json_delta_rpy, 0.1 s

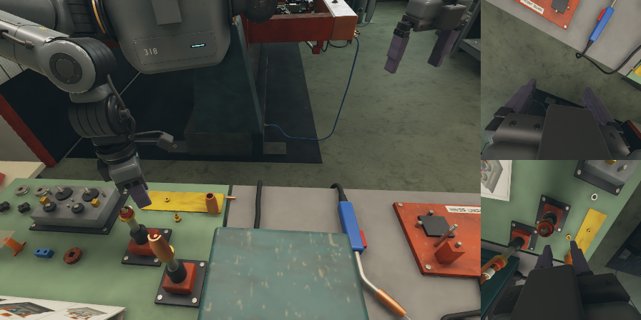R 459 -114 1030, 0 -1 -100, -97 -26 0, 37. L 375 520 1210, 0 0 -100, 0 -100 0, 94. Base. Camera 840 70 1451, -72 8 -69, 17 98 -6

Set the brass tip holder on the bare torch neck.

{"right": {"position": {"x": -8.3, "y": 8.2, "z": -16.3}, "rotation": {"roll": 0.0, "pitch": 0.0, "yaw": 7.2}}}
